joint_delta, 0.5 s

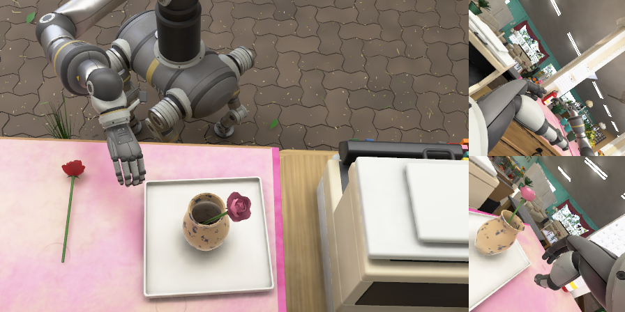R joints 26 86 15 87 65 -56 13, 609 -633 506, 29 -23 -93, 90 -26 34, 29, tips 13 19 104, 18 60 105, 4 60 105, -11 61 103, -24 62 92. L joints 49 31 -10 133 -81 49 -107, 477 33 595, -42 -89 17, -91 42 -3, 81, tips 13 10 103, 18 -89 104, 3 -89 105, -11 -90 102, -24 -88 86. Torso joints 191. Camera 1133 -938 1554, -33 41 -85, 70 71 6

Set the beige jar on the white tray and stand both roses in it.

R442361726484540386095501t500500500i500500500m500500500r500500500l500500500 L502500500501500500502500
